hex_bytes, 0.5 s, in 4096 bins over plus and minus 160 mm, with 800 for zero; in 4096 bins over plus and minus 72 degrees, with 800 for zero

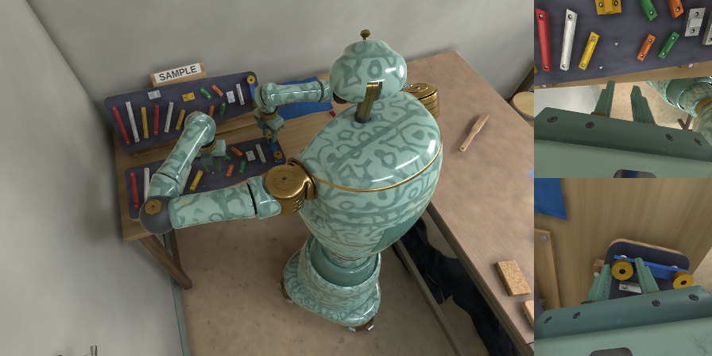R -40 1027 859, 0 100 0, 69 0 -73, 38. L -228 948 662, 0 100 0, 100 0 0, 27. Base. Camera 1120, -4 84 54, 100 5 0

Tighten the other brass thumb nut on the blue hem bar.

8008028017FF80085EFF4800800800800800800C09800800800
